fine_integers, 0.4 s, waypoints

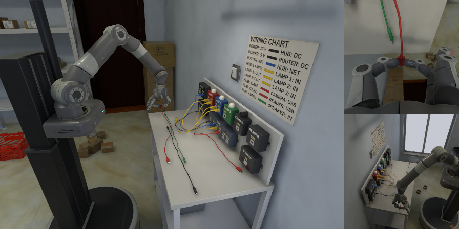R 473 494 60, -3 21 -98, -100 -9 2, 10, tips 0 -18 157, 30 101 174, 0 15 159, -30 99 175. Camera 507 -860 671, 4 89 -45, 100 -4 -1
47322,49444,6048,-22126,20237,2537,998,0,-1807,15713,3034,10147,17427,0,1521,15931,-3034,9888,17492

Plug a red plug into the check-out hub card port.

47221,48884,6059,-22191,20191,2544,0,0,-1242,15380,3034,10723,17041,0,536,15408,-3034,9554,17615
